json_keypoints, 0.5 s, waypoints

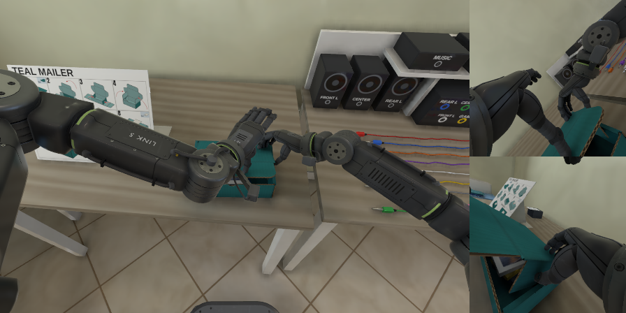R 522 -92 916, -1 54 -84, 82 49 30, 47, tips 10 7 104, 18 66 105, 3 67 105, -11 65 102, -23 63 92. L 471 -61 1016, 49 -32 -81, -68 44 -58, 81, tips 12 31 89, 18 -110 90, 3 -111 91, -11 -111 88, -26 -105 70. Base. Head 0 52. Camera 129 -1 1408, 61 0 -79, 0 -100 0
{"right": {"points": [522.9, -156.3, 1016.7, 494.5, -107.9, 905.6, 549.1, -75.4, 925.8], "thumb": [10.2, 7.3, 104.2], "index": [17.9, 66.4, 105.1], "middle": [2.9, 66.8, 104.8], "ring": [-11.0, 65.2, 102.3], "little": [-23.2, 63.0, 91.8]}, "left": {"points": [412.5, -22.4, 1113.8, 437.0, -38.4, 987.0, 505.6, -82.6, 1045.8], "thumb": [12.5, 31.3, 88.9], "index": [17.8, -109.7, 89.5], "middle": [3.2, -110.7, 91.2], "ring": [-10.7, -110.8, 88.1], "little": [-25.6, -104.7, 70.4]}, "base": [0.0, 0.0, 0.000], "head": [0.000, 0.906]}

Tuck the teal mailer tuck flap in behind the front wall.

{"right": {"points": [539.7, -173.3, 1036.4, 507.1, -139.4, 919.3, 566.4, -93.9, 942.0], "thumb": [11.2, 0.6, 104.2], "index": [17.9, 75.5, 105.1], "middle": [2.9, 75.5, 104.8], "ring": [-11.0, 77.1, 102.3], "little": [-23.2, 76.1, 90.8]}, "left": {"points": [402.3, -22.3, 1093.6, 427.1, -38.4, 966.9, 495.6, -82.6, 1025.9], "thumb": [13.0, 31.3, 89.8], "ring": [-11.0, -110.8, 87.7], "little": [-25.5, -105.2, 69.7]}}
